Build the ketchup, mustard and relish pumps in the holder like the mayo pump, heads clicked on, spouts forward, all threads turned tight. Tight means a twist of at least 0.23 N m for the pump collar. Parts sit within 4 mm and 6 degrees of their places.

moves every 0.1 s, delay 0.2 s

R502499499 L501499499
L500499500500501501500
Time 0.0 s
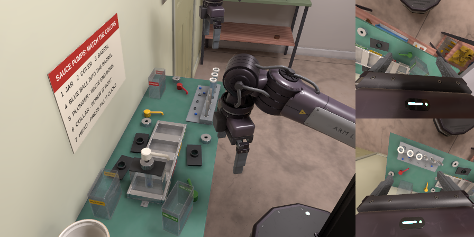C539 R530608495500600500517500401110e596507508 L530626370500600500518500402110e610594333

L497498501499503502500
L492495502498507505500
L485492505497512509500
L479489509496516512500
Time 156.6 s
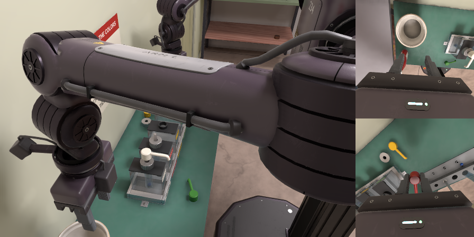C539 R494642467500600500563500577025e549545511 L463613322500600500521500598051e528532288

R493485451500491500500e475489467
R493484451499491500500e477485464
R494485451499490500500e479487462
R494485452500490500500
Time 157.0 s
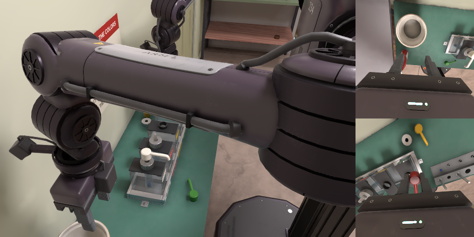C539 R490636445500600500551500586025e538540498 L463613322500600500521500598051e528532288

R494485451500491501500
R494485452499491501500e487486456
R494486454499491500500e490484454
R495489458500492500500
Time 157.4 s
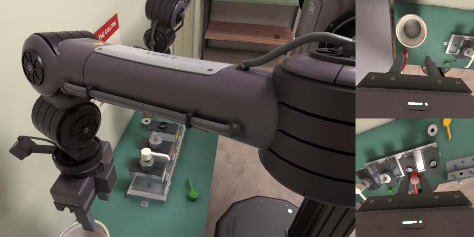C539 R487629422500600500538500592025e529536481 L463613322500600500521500598051e528532288

R496495463500493500500
R496501472500494501500
R498509480499496501500
R499513488499498500500
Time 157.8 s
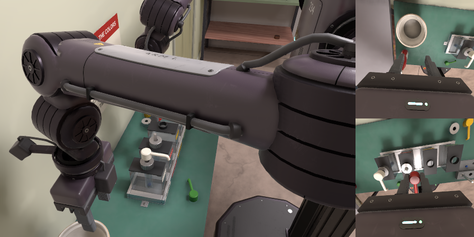C539 R484626403500600501526500597025e525532460 L463613322500600500521500598051e527532288

R500511494
R501506497500499500500
hold
hold
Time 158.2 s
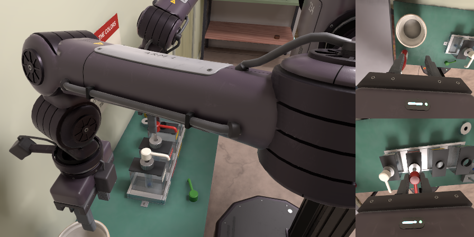C539 R483631399500600500524500597025e524535456 L463613322500600500521500598051e527532288

hold
hold
hold
R501499502
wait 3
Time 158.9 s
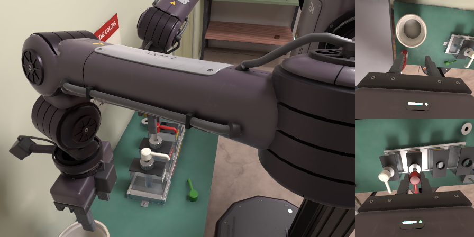C539 R483631399500600500523500597025e524535456 L463613322500600500521500598051e527532288

R501504501500500501500
R501508501
R501508501
R501507501
R502507501
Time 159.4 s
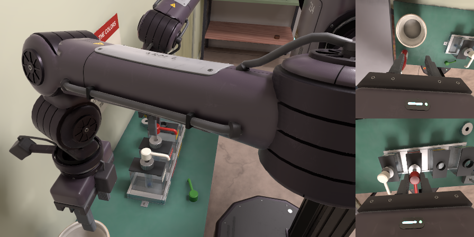C539 R483633399499600500523500597025e524536456 L463613322500600500521500598051e527532288

R502506501
R502508501
R502511501
R502514501
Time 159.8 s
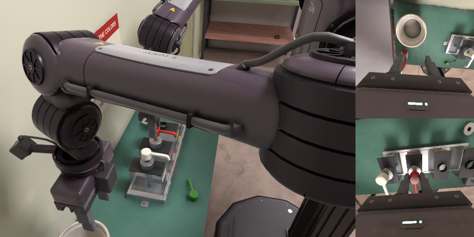C539 R483635399499600500524500597025e524538456 L463613322500600500521500598051e527531288

R502516502
R503518502
R502516501
R502517501
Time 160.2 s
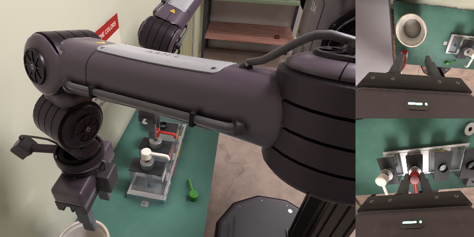C539 R483637399499600500524501597025e524539456 L463613322500600500521500598051e527531288

R503516502
R503513502500500500500
R503509502
R502505502
